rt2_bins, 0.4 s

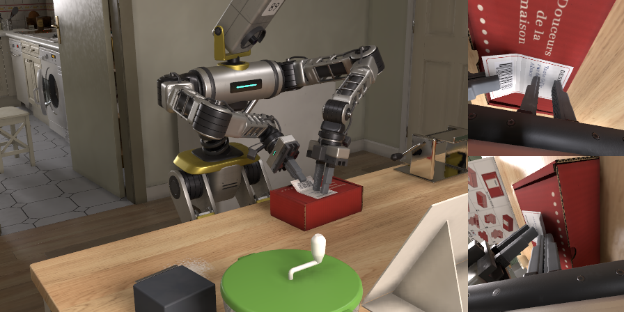R 387 -7 865, 82 3 -57, -57 -3 -82, 0. L 464 0 860, 2 -26 -97, 100 5 1, 20. Base. Camera 1569 -971 1397, -81 51 -29, 54 84 -3

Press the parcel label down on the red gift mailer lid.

0 114 127 134 127 128 128 229 128 128 128 128 128 128 208 128 128 128
